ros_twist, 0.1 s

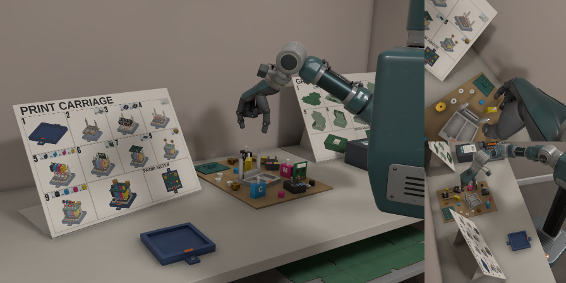R 475 -442 164, 0 -1 -100, 97 -26 0, 40, tips 15 9 124, 16 83 125, 6 44 75, -10 40 66, -21 39 60. Base. Camera 53 692 445, 42 -87 -26, -90 -44 1

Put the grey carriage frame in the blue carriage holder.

twist: {linear: {x: 0.006, y: 0.007, z: -0.054}, angular: {x: -0.17, y: 0.05, z: -0.09}}
gripper: {position: 0.023}
thumb: {thumb_x: 0.000, thumb_y: 0.028, thumb_z: 0.000}
index: {index_x: 0.000, index_y: -0.040, index_z: 0.000}
middle: {middle_x: 0.000, middle_y: 0.000, middle_z: 0.000}
ring: {ring_x: 0.000, ring_y: 0.000, ring_z: 0.000}
little: {little_x: 0.000, little_y: 0.000, little_z: 0.000}
cmd_vel: {linear: {x: 0.000, y: 0.000}, angular: {z: 0.00}}
